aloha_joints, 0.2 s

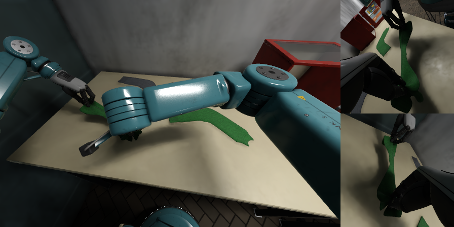R joints 102 -3 -87 109 53 -88 82, 409 138 909, 1 1 -100, 87 50 1, 0, tips 14 39 125, 20 52 126, 4 50 125. L joints 78 49 -38 67 100 -106 -76, 547 352 909, -1 -1 -100, 7 100 -1, 0, tips 15 -36 125, 22 -49 125, 4 -48 125. Torso joints 194. Base. Head 0 49. Camera 196 0 1244, 66 0 -75, 0 -100 0
[1.355, 0.852, -0.669, 1.168, 1.743, -1.846, -1.330, 0.00, 0.015, -0.036, 0.125, 0.022, -0.049, 0.125, 0.004, -0.048, 0.125, 1.785, -0.050, -1.516, 1.910, 0.918, -1.533, 1.429, 0.00, 0.014, 0.039, 0.125, 0.020, 0.052, 0.126, 0.004, 0.050, 0.125, 0.194, 0.000, 0.000, 0.000, 0.000, 0.851]

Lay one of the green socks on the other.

[1.354, 0.851, -0.669, 1.168, 1.743, -1.845, -1.331, 0.00, 0.017, -0.056, 0.118, 0.020, -0.037, 0.121, 0.004, -0.044, 0.123, 1.784, -0.050, -1.515, 1.911, 0.917, -1.534, 1.429, 0.00, 0.017, 0.058, 0.118, 0.020, 0.038, 0.120, 0.004, 0.045, 0.123, 0.194, 0.000, 0.000, 0.000, 0.001, 0.851]
